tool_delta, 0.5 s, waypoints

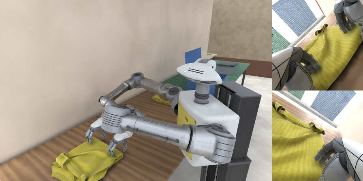R -268 703 938, -10 99 -6, -85 -12 -52, 59, tips 12 13 134, 25 88 135, 7 88 135, -11 89 132. L -123 704 833, -10 99 -7, 85 12 52, 59, tips 12 -13 134, 25 -89 135, 7 -88 135, -12 -89 131. Base. Camera 741, -1 36 93, 100 2 0

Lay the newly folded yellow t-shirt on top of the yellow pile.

R499498515500500500501t500500500i500500500m500500500r500500500 L500502515500500500501t500500500i500500500m500500500r500500500 B500500500
